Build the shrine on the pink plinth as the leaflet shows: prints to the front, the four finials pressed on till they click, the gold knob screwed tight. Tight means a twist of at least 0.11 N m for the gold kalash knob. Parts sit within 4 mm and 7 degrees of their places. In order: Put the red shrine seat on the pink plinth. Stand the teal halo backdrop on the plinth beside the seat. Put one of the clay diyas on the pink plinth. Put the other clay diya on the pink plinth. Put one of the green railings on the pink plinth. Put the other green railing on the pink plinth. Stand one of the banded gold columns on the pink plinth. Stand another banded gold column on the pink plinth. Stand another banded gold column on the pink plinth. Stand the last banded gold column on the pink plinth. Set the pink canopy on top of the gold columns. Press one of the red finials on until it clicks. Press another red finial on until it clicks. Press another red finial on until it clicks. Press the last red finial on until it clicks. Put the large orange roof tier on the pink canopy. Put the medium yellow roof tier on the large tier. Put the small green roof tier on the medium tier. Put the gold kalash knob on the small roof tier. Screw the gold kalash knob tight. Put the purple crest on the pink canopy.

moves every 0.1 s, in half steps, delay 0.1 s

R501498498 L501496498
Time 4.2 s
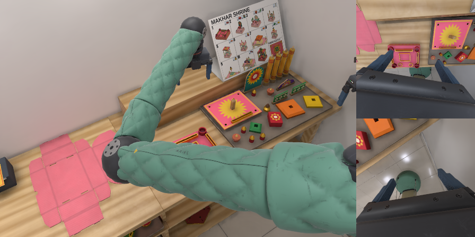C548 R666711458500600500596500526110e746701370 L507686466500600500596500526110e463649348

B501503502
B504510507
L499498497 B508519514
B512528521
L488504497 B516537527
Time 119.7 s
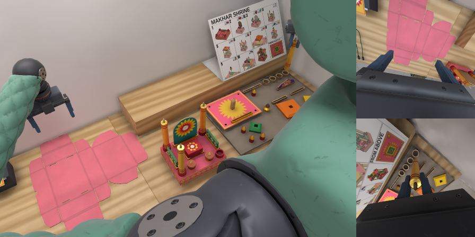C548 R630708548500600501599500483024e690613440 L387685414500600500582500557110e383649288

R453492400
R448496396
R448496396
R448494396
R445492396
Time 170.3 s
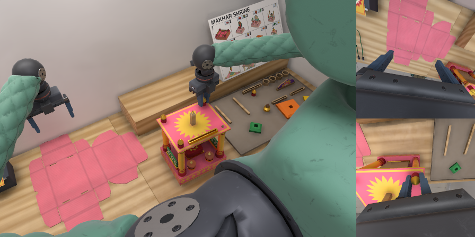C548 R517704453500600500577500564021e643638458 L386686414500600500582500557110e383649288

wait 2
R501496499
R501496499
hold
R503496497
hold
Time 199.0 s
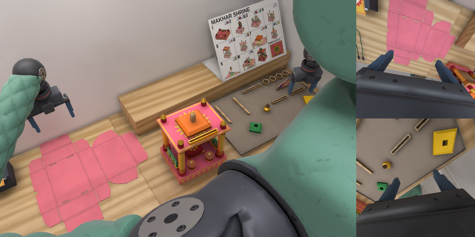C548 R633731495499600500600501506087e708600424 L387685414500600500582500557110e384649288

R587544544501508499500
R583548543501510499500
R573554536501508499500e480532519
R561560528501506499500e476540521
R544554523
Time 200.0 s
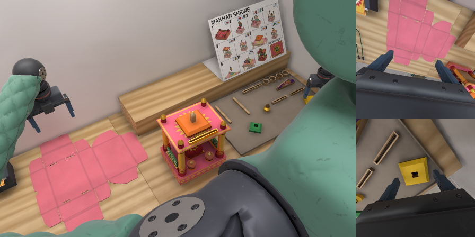C548 R657752508499600500600501498087e704609427 L387685414500600500582500557110e383649288

hold
hold
hold
R497496497
hold
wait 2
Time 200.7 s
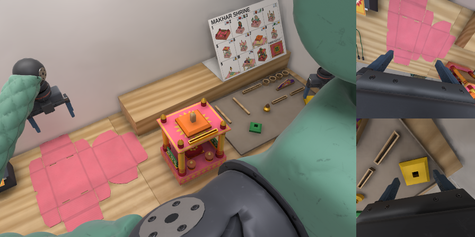C548 R656752508499600500600501498087e703609427 L387685414500600500582500557110e384649288

R500504497501502499500
R500516497
R500526497
R500528497
R500522497
R500512497
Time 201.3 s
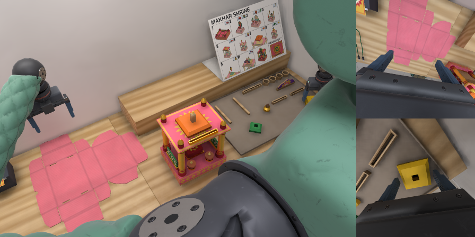C548 R656758508500600500600500497087e701613429 L387685414500600500582500557110e384649288

R500504497
hold
hold
R500494497500500500460
R500496497500500500460
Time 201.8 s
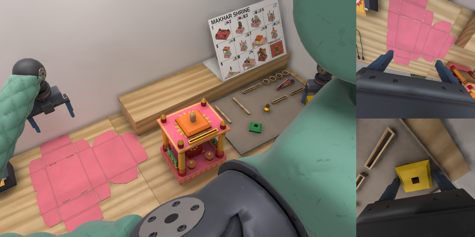C548 R656760507500600500600500497087e701614429 L387685414500600500582500557110e384649288

R500496497501500499460
R500496497501500499460
R500494497500500500490
R500486497500500500490
R497472497500500500490
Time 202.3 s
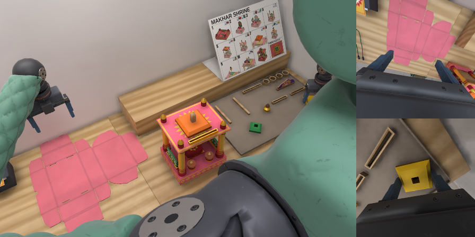C548 R657759507500600500600500497075e701613429 L387685414500600500582500557110e384649288

R485448489500498500500
R469430480500496500500
R447428469500494500500
R427436458500494500500
R417444455500492500500
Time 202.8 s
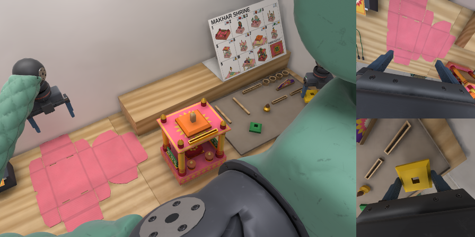C548 R646743502501600501600499501075e706605426 L387685414500600500582500557110e383649288

R410450451500490500500
R408454449499490501500
R411456449499492501500
R408452449500492500500
R411454449500492500500
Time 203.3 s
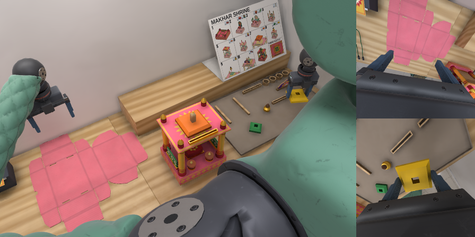C548 R624732490500600501600500509075e706603426 L387686414500600500582500557110e384649288

R410454448500490500500
R410454451500490500500
R410454451499492501500e470524527
R410454448499492501500
R410454451500490500500
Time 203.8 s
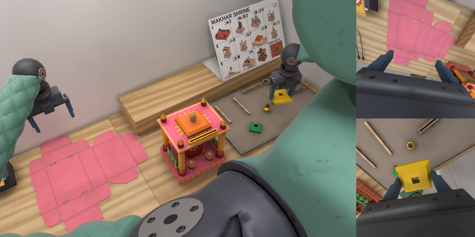C548 R597719476500600501598500517075e701607430 L387685414500600500582500557110e384649288

R410456448500490500500
R410454448500492500500
R410454448500492500500
R410454448500490500500
R410456451500490500500
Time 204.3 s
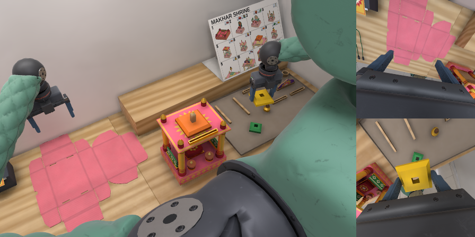C548 R572707462500600501597500526075e691616438 L387685414500600500582500557110e384649288

R410456451500492500500e431542543
R411454449500492500500e427538545
R411454449500490500500
R411456449500490500500
R410454451500492500500
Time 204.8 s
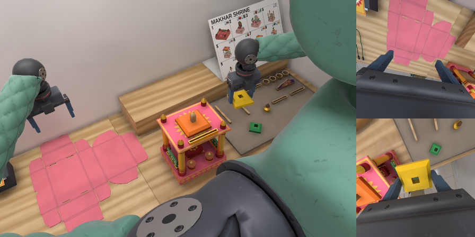C548 R547696450500600501594499534075e673626448 L387686414500600500582500557110e384649288

R411454449499492501500
R410454448499492501500e396534541
R410456448500492500500e389528539
R408456449500490500500
R408458449500490500500
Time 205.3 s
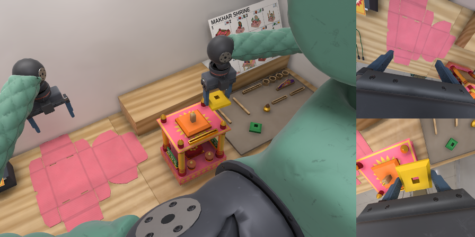C548 R522684436500600500591500542075e647634458 L386685414500600500582500557110e384649288

R415472450500490500500
R424488456500492500500
R452504470
R481516485501498501500
R497512494500498503500
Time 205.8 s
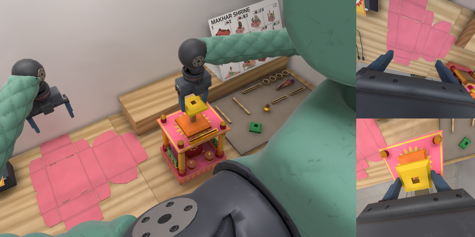C548 R505683427500600501588499547075e627641461 L386686414500600500582500557110e384649288

hold
hold
hold
hold
hold
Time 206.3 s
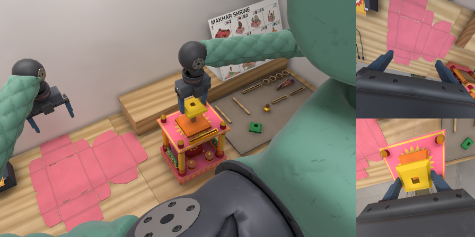C548 R505683427500600500588500547075e626641461 L386686414500600500582500557110e384649288

R504498498
hold
R504498498
hold
hold
R503508500499500499500
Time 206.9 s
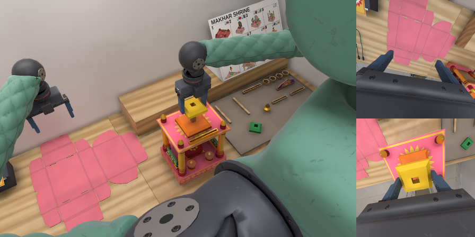C548 R506683427500600500588500547075e627641461 L386686414500600500582500557110e383649288

R503520500
R503526500
R501528499e496508499
R503528497
R504524498
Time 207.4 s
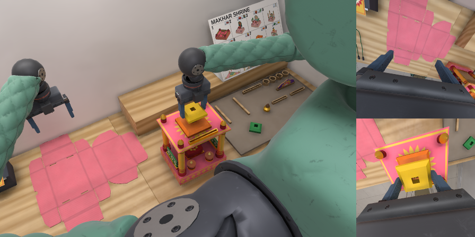C548 R506691427500600500588500547075e627643460 L386686414500600500582500557110e383649288

R503530500
R501538499
R503534497
R503522500
R503510500
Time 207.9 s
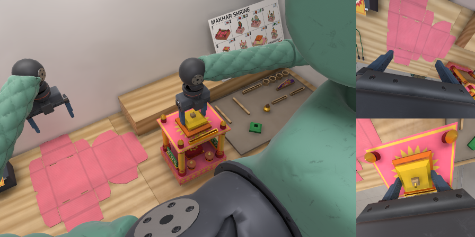C548 R506699427500600500588500547075e628646459 L386686414500600500582500557110e383649288

hold
hold
R501500499500500500514
R501500499500500500513
hold
hold
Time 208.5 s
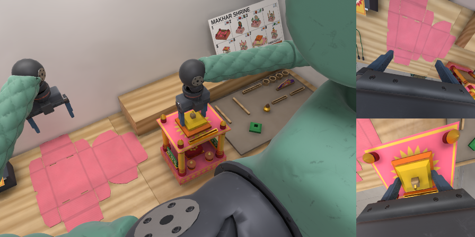C548 R506700427500600500588500547088e628647458 L386686414500600500582500557110e383649288

R504494498
R504490498
R503480500
R501468499
R509448502500502500500
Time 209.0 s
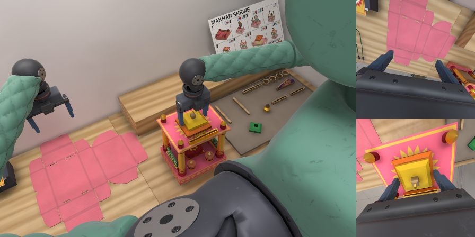C548 R506698427500600500588500547088e628646458 L386686414500600500582500557110e383649288

R520426508500506500500
R542430519500512500480e534460510
R570456536500520500500e568460499
R590486547500526500500e591468486
R593512546500526500500e595476478
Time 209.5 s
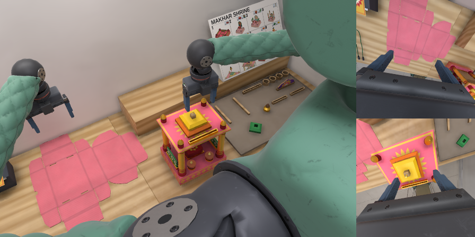C548 R517683433500600500593500537069e644636459 L386686414500600500582500557110e383649288

R590530547500526500500
R586540545500526500500
R581544544500524500500
R576544542501524499500
R574546537501524499500
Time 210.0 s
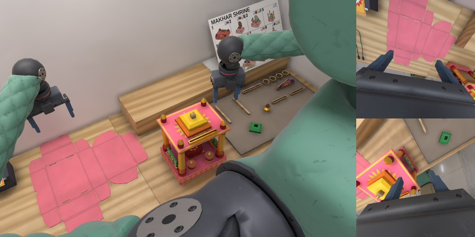C548 R541693446500600500599500513068e669630450 L387685414500600500582500557110e383649288

R575552536500522500500
R576558539500522500500
R576562539500522500500e541484475
R573566536500520500500e536486478
R567570534500520500500e525494482
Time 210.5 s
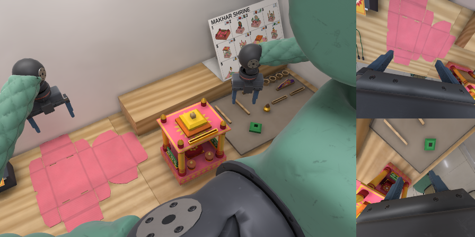C548 R561709457500600499600500492068e684624441 L387685414500600500582500557110e384649288

R560578530500518500500
R554582527503516500500
R545586522503514500500
R538590518500512500500
R529590513500510500500
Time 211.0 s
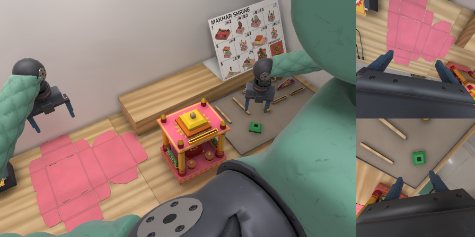C548 R576733465500600500597500477068e688627437 L387685414500600500582500557110e384649288

R517584508
R510568504501502499500e476536505
R506546500e478528507
R501522499501502501500e485518505
hold
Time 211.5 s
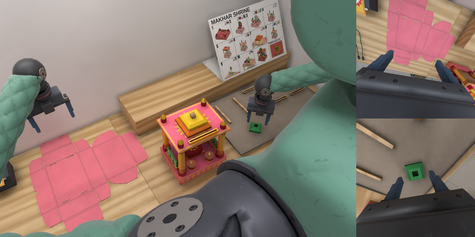C548 R580751467501600499596499473068e685633437 L387686414500600500582500557110e384649288

hold
hold
hold
hold
hold
R497496497
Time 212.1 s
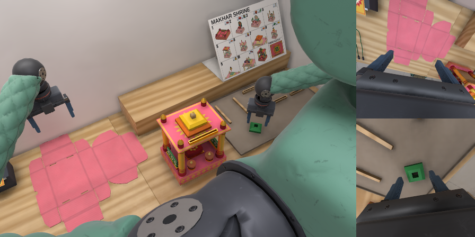C548 R580752467500600500596500472068e685633437 L387685414500600500582500557110e384649288

hold
hold
hold
R501504496
R500514494501498499500
R500526494
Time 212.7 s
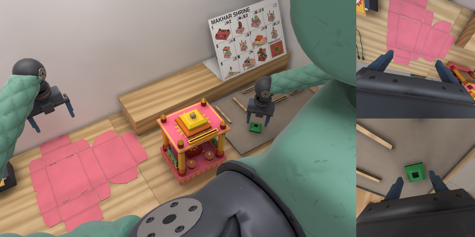C548 R579754467500600500596500473068e685634437 L387685414500600500582500557110e384649288

R498532496
R500526497
R500514497
R501504499
hold
